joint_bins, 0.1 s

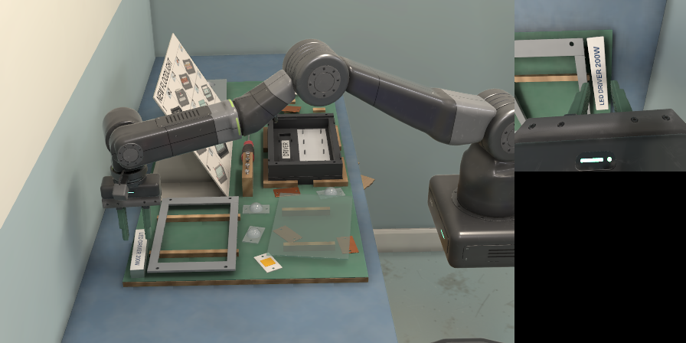R joints -15 74 23 0 83 -78, 803 136 72, 0 0 -100, 100 6 0, 33. Torso joints 466. Base. Camera 533 1441 932, 2 -87 -49, -100 0 -3

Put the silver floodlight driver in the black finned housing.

128 129 130 128 125 128 77 128 128 128 128
